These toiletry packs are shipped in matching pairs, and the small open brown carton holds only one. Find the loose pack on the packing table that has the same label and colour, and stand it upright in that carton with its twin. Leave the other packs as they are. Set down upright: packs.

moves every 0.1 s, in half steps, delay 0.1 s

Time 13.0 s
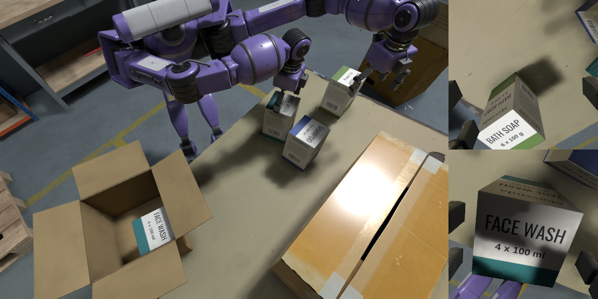C558 R543665398500600500450500413128e464606371 L611644390500600500405500468128e575603463

R500556500
R500540500
R500522500
hold
hold
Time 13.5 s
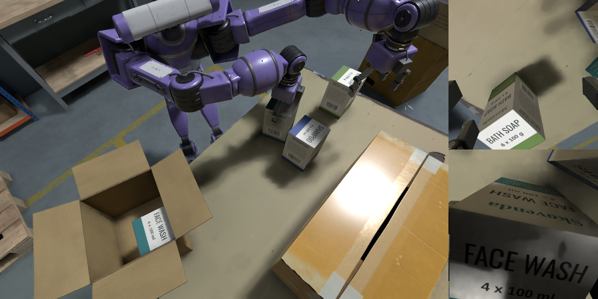C558 R543677398500600500450500413128e464614369 L611644390500600500405500468128e575603463

R500498500500500500470
hold
hold
hold
hold
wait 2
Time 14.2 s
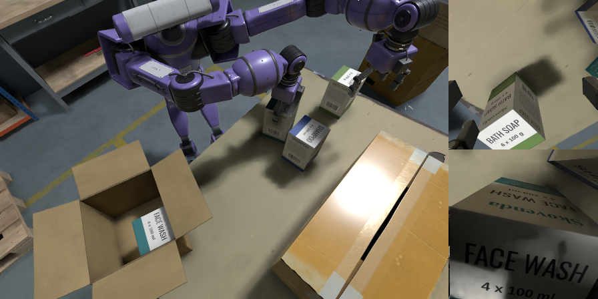C558 R543676399500600500450500413104e464613369 L611644390500600500405500468128e575603463

hold
R498502500500500500493
R498502500500500500504
hold
hold
hold
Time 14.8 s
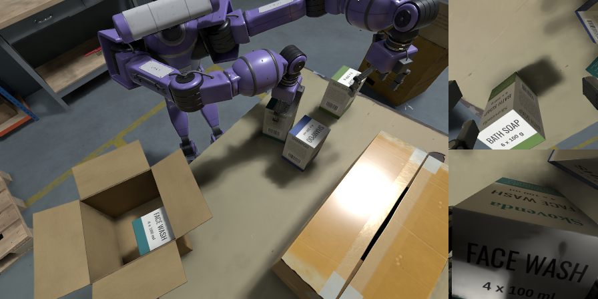C558 R543676399500600500450500413103e464613369 L611644390500600500405500468128e575603463

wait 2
R498480500
R498454500
R502420500
R502400500
R500410500
